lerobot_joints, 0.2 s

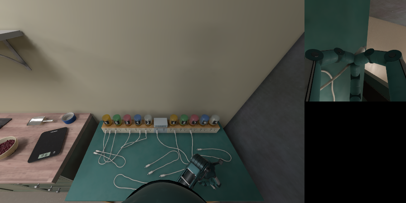R joints 29 -1 113 -14 -78 142, 320 -262 50, -32 -50 -81, -95 14 29, 2, tips 0 -10 136, 5 3 134, -10 6 136. Torso joints 720. Base. Head 17 43. Camera 109 25 801, 70 22 -68, 30 -96 0
{"j1.pos": 29.2, "j2.pos": -1.4, "j3.pos": 113.2, "j4.pos": -13.8, "j5.pos": -78.1, "j6.pos": 141.7, "grip.pos": 1, "thumb_x.pos": 0.0, "thumb_y.pos": -10.0, "thumb_z.pos": 136.5, "index_x.pos": 5.1, "index_y.pos": 3.0, "index_z.pos": 133.8, "middle_x.pos": -10.0, "middle_y.pos": 5.8, "middle_z.pos": 136.4, "t1.pos": 720.0, "forward.pos": 0.0, "left.pos": 0.0, "turn_left.pos": 0.0, "pan.pos": 17.2, "tilt.pos": 42.9}

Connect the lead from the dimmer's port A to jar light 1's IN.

{"j1.pos": 26.9, "j2.pos": -2.4, "j3.pos": 114.4, "j4.pos": -13.7, "j5.pos": -78.5, "j6.pos": 140.7, "grip.pos": 0, "thumb_x.pos": 0.0, "thumb_y.pos": -1.0, "thumb_z.pos": 130.4, "index_x.pos": -2.8, "index_y.pos": -2.0, "index_z.pos": 127.9, "middle_x.pos": 0.9, "middle_y.pos": -0.2, "middle_z.pos": 127.3, "t1.pos": 720.0, "forward.pos": 0.0, "left.pos": 0.0, "turn_left.pos": 0.0, "pan.pos": 17.1, "tilt.pos": 42.9}
